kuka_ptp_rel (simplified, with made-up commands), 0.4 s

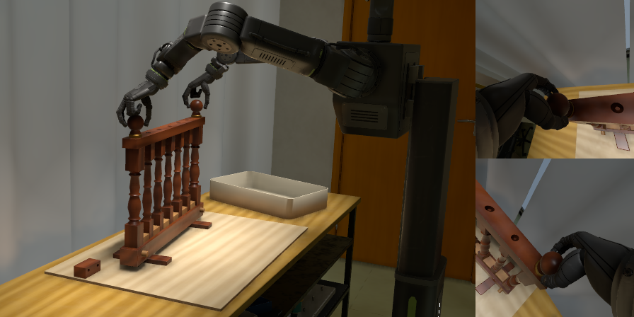R joints 98 33 -105 54 103 -48 -3, 716 -242 421, 1 0 -100, 93 36 1, 45, tips 13 10 105, 20 67 105, 6 68 105, -8 33 55, -18 33 50. L joints 114 33 -125 84 74 -71 95, 640 247 419, 0 0 -100, -76 -65 1, 44, tips 13 -11 104, 20 -68 105, 5 -68 105, -8 -34 55, -18 -33 50. Torso joints 925. Base. Camera -314 1681 658, 40 -90 -19, -91 -42 4

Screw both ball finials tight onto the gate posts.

R: GRIP(25.0)
R: SET_thumb({thumb_x 1.1, thumb_y 17.0, thumb_z -2.9})
R: SET_index({index_x -0.9, index_y -7.6, index_z -0.9})
R: SET_middle({middle_x -0.2, middle_y -7.8, middle_z -1.7})
R: SET_ring({ring_x 0.8, ring_y 0.7, ring_z -2.3})
R: SET_little({little_x -0.2, little_y 0.0, little_z -2.1})
L: PTP_REL {A1 0.02, A2 0.02, A3 0.02, A4 0.06, A5 -0.02, A6 -0.03, A7 0.03}
L: GRIP(37.8)
L: SET_thumb({thumb_x 0.6, thumb_y 0.9, thumb_z 0.2})
L: SET_index({index_x -1.0, index_y 2.9, index_z 0.4})
L: SET_middle({middle_x -0.1, middle_y 2.8, middle_z 0.2})
